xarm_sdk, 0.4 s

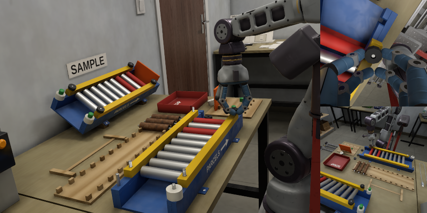R 483 -72 88, -4 9 -100, -88 -47 0, 24, tips 19 -20 146, 18 20 146, -18 9 143, -18 -8 143. Camera 205 887 434, 48 -83 -30, -88 -47 -10
arm.set_servo_cartesian([483.3, -72.4, 87.7, -179.8, 5.5, -61.7])
arm.set_gripper_position(160)
arm.move_thumb(18.6, -20.2, 146.4)
arm.move_index(18.4, 19.6, 146.2)
arm.move_middle(-18.4, 9.0, 143.0)
arm.move_ring(-18.4, -7.5, 142.9)

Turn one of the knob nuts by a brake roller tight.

arm.set_servo_cartesian([492.4, -70.3, 87.7, -179.8, 5.5, -96.8])
arm.set_gripper_position(55)
arm.move_thumb(18.5, -10.6, 142.9)
arm.move_index(18.4, 6.3, 141.8)
arm.move_middle(-18.4, 5.4, 141.5)
arm.move_ring(-18.4, -4.0, 141.4)
